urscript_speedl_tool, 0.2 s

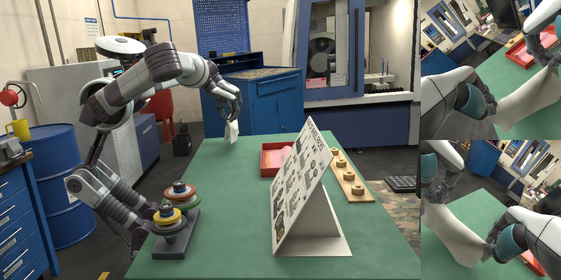R 47 372 1650, -1 100 1, 100 1 3, 0, tips 23 52 151, 30 72 154, 6 72 154. L 81 369 1839, 1 100 0, -96 1 29, 0, tips 20 -50 154, 30 -62 155, 6 -66 155. Base. Camera 546, -3 28 96, 99 11 0

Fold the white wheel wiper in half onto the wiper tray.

speedl(in_tool([-0.066, 0.000, -0.038, 0.00, 0.00, 0.00]), a=5) # right
rq_move(255) # right
set_thumb([0.000, 0.000, 0.000]) # right
set_index([0.000, 0.000, 0.000]) # right
set_middle([0.000, 0.000, 0.000]) # right
speedl(in_tool([0.065, -0.019, -0.038, 0.00, 0.00, 0.00]), a=5) # left
rq_move(255) # left
set_thumb([0.000, 0.000, 0.000]) # left
set_index([0.000, 0.000, 0.000]) # left
set_middle([0.000, 0.000, 0.000]) # left
set_base([0.000, 0.000, 0.00])
